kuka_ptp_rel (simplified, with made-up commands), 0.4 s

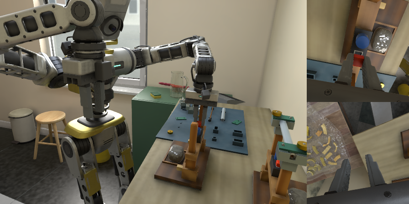R joints 139 61 -117 98 -65 103 -157, 403 -329 342, 0 0 -100, -20 98 0, 29. L joints 106 22 -106 85 -74 82 -11, 482 76 189, 0 0 -100, -95 -32 0, 17. Torso joints 465. Base. Camera 790 -615 532, -57 75 -34, 79 61 2

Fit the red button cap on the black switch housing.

L: PTP_REL {A1 -0.27, A2 0.15, A3 -0.16, A4 0.27, A5 -0.22, A6 -0.25, A7 -0.04}
L: GRIP(1.4)
